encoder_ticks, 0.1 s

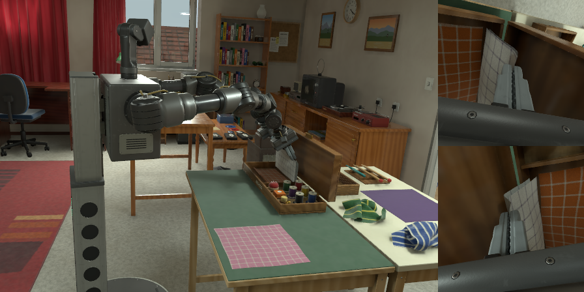R joints 98 -10 -126 40 -57 4 68, 774 -60 148, 52 -9 -85, -84 14 -53, 2. L joints 98 3 -122 44 -46 8 41, 806 133 149, 52 -8 -85, 84 -14 52, 2. Torso joints 697. Base. Camera -171 -1456 642, 37 89 -27, 93 -37 5
3164,1931,615,2505,1404,2096,2818,2,3158,2088,660,2550,1521,2137,2520,2,697,0,0,2048

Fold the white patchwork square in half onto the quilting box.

3159,1935,619,2518,1406,2083,2825,5,3152,2093,663,2563,1525,2125,2523,5,697,0,0,2048
